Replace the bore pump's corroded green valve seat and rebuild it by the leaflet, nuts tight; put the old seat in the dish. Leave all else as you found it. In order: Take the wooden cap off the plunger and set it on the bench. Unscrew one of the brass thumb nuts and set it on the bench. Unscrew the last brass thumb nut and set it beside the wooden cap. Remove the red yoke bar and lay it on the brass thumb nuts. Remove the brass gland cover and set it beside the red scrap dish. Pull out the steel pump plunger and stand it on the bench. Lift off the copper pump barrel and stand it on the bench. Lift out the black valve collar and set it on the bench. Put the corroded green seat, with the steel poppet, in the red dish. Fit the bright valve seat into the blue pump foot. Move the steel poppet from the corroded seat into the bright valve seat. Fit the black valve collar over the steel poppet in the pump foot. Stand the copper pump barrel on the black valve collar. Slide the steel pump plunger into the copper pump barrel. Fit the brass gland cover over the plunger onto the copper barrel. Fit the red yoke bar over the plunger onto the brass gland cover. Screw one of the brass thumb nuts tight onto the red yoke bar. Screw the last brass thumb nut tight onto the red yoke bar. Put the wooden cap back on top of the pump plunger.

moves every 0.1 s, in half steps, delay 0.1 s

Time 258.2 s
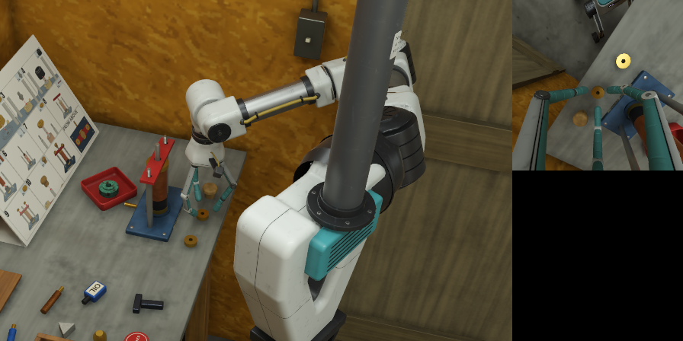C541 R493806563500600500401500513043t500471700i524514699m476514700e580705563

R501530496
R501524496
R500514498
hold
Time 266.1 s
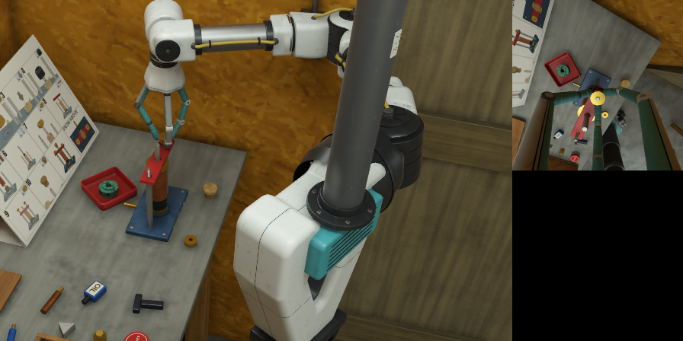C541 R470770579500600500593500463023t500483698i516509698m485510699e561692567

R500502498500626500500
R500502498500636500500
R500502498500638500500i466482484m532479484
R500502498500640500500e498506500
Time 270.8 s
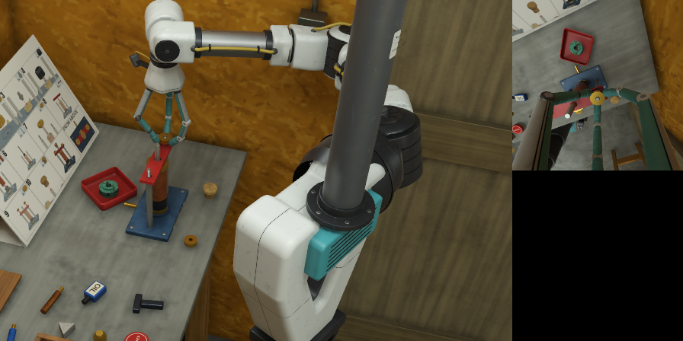C541 R471770579500600500590500543023t500482698i515509698m484509699e562700565

R499504496500470500500t500499500i501500500m500501500
R499502496500446500500t500499500i501500500m499501500
R501498496500414500500t500498500i502500500
R501492496500390500500t500498500i502500500m499501500
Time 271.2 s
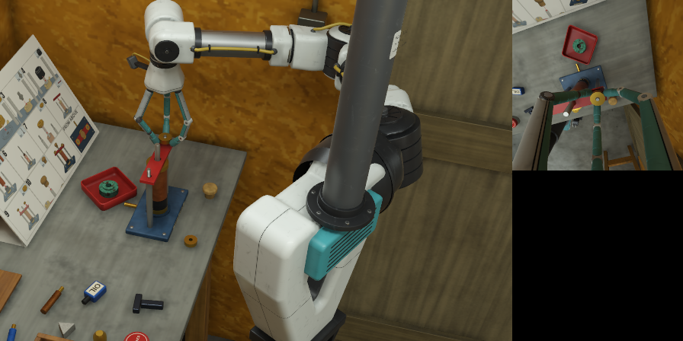C541 R470770579500600500580500559027t500480699i517510698m481510699e561700565

R501486496500374500500t500497500i503501500m498502500e504486503
R501484496500366500500e504484503
R500486498500364500500t500498500i502501500m498502500e504484503
R500490498500362500500t500498500i502501500e500488502
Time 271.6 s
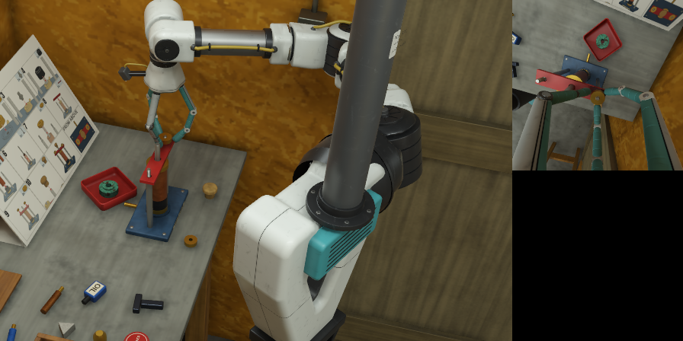C541 R470769579500600500523500597033t500477699i520511699m479511699e562697566

R501494496500362500500i502501501e500488502
R501494496500362500500t500498501m499501500
R501494496500362500500
R501494496500362500500
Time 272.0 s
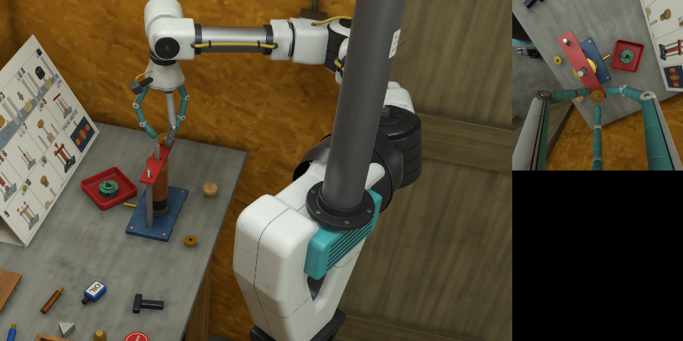C541 R471768579500600500448500585038t500474699i522513699m478513699e562696566

R501496496500362500500
R501496496500362500500
R501496496500364500500e500488502
R501494496500364500500
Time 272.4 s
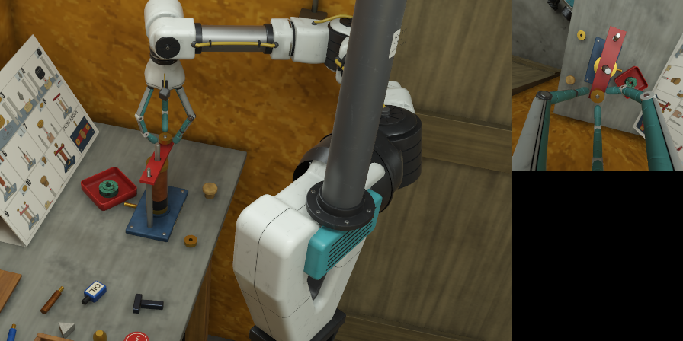C541 R471768579500600500403500524039t500474700i522513699m478513699e562695566

R500494498500362500500
R501496496500362500500
R501498496500362500500
R501498496500362500500
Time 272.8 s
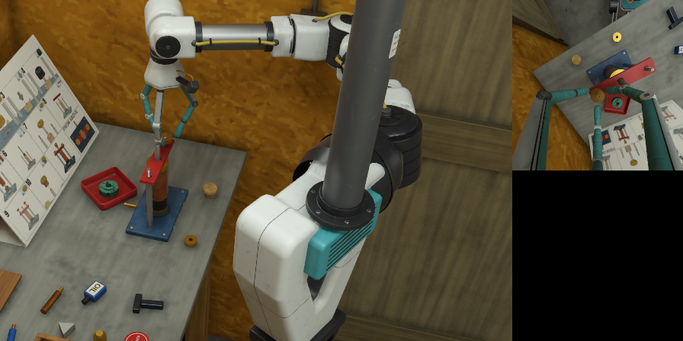C541 R471767579500600500414500449039t500474700i522513699m478513699e562694566

R500498498500362500500e498490502
R500498498500362500500
R500496498500364500500
R501496496500364500500
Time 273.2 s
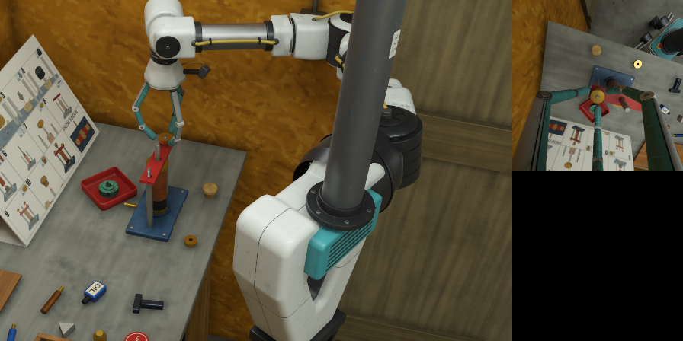C541 R471767579500600500475500403039t500474700i522513699m478513699e562692566

R501498496500362500500
R501498496500362500500e502494500
R501500496500362500500
R500504498500362502500
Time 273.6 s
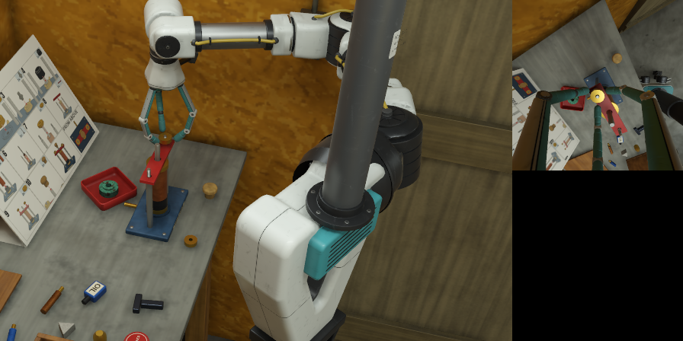C541 R471768579500600500550499413039t500474700i522513699m478513699e562692567

R500506498500362502500
R500508498500370500500e502498500
R501504496502406500500
hold
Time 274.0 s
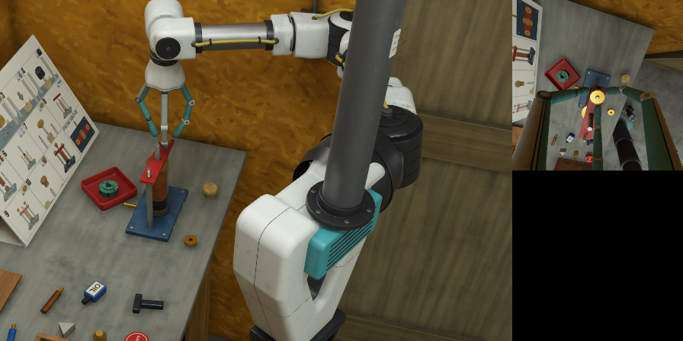C541 R471769579500600500597500476039t500474700i522513699m478513699e562691567

hold
R501498496500494500500
hold
hold
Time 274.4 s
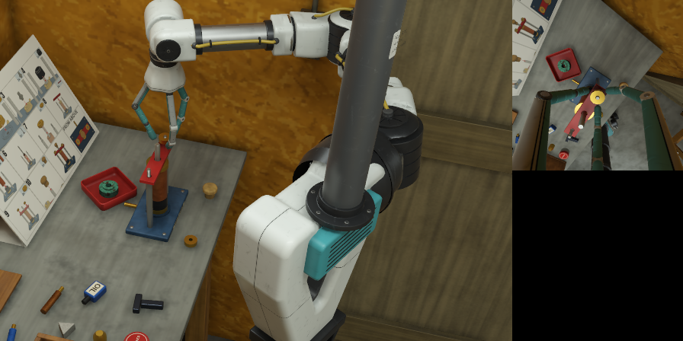C541 R471769579500600500599500485039t500474700i522513699m478513699e562691567

hold
Rt500506500i496498500m504498500
R500498498500504500500
R500498498500510500500t500506500i496497500m504498500
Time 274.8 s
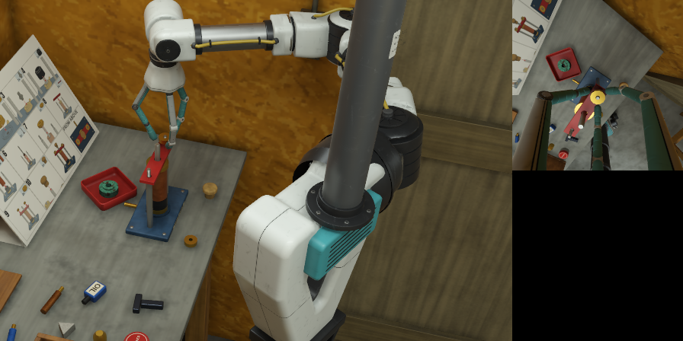C541 R471769579500600500599500485031t500479700i519511699m481511699e562691567

R500498498500518500500t500506500i496497500m504498500
R501496496500534500500t500501500i496497500m503498500
R501496496500556500500i500500499m499500500
R501498496500588500500t500512496i487493495m511493496
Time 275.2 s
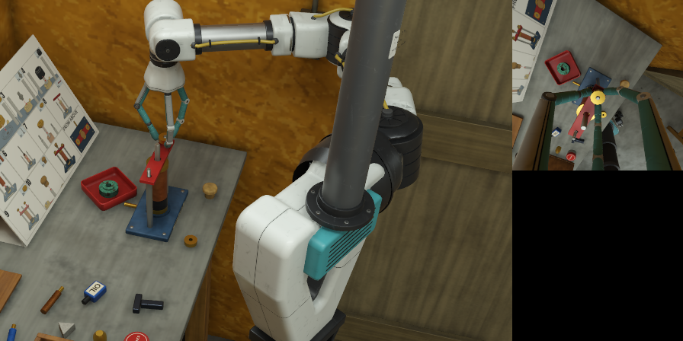C541 R471769579500600500593500463028t500480700i518509700m483511699e562692567

R500498498500618500500t500523492i475487490m523486491
R501498496500636500500i474487490m523486490e500502500
R503496496500644500500t500522492i472487489m524485489
R503496494500646500500t500524491i469487487m527482487
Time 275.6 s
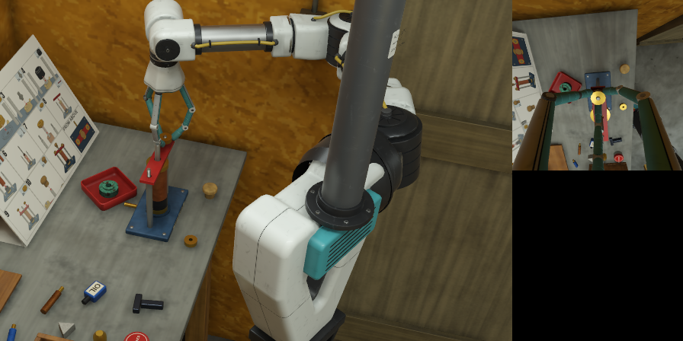C541 R470769579500600500552500415024t500483699i517507699m484510699e562692566

R501496494500646500500t500526490i466486485m530480486
R501496494500648498500t500527489i464485484m532479484
R499496494500648498500e496502499
R499496494500648500500
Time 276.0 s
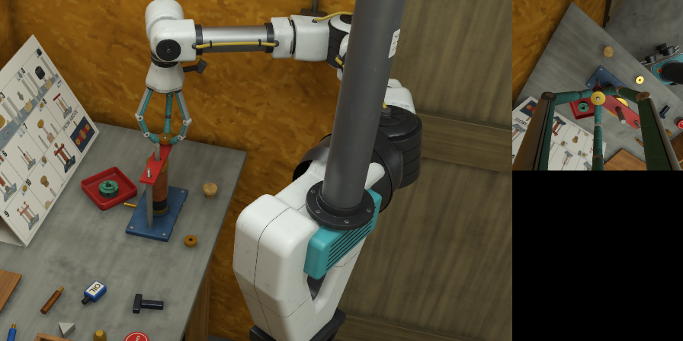C541 R471769579500600500462500408023t500484698i517507699m484510699e562694566

R499496494502646500500
R499496494502646500500
R499496496500648500500t500526490i464486484m533479484
R497496495500648500500e502508498
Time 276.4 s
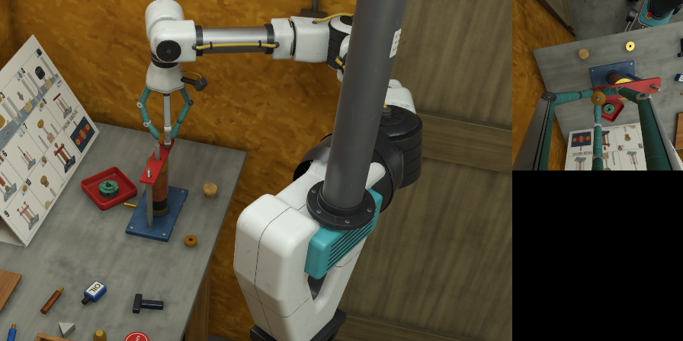C541 R471769579500600500410500456023t500484698i517508699m484510699e562695566

R497496495500648500500
R497496495500648500500
R496496497500648500500
R498496498500648500500i463487484e500504500
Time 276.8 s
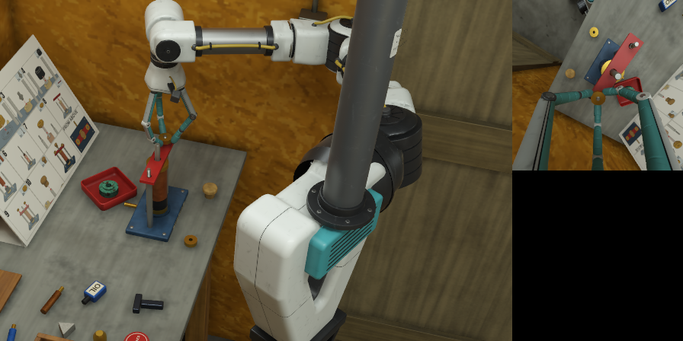C541 R471770579500600500407500537023t500484699i516508699m484510699e562696566

R498496498502646500500
R498496500502646500500
R498496500502648500500
R500496500500648500500
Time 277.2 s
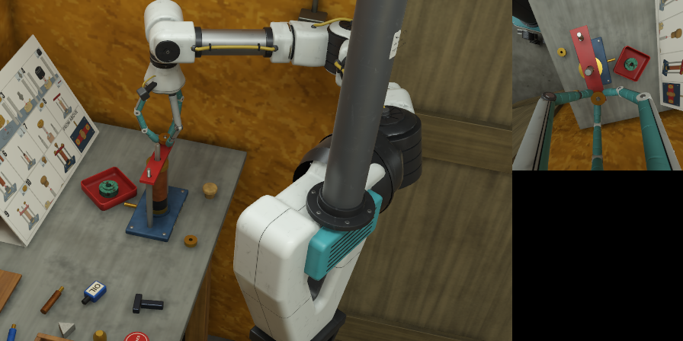C541 R471770578500600500465500594023t500484698i516509699m483509699e562698566

R500496500500648500500m534481484e502506498
R502496500500648500500
R502496500502648500500m535482484
R502496498502648500500
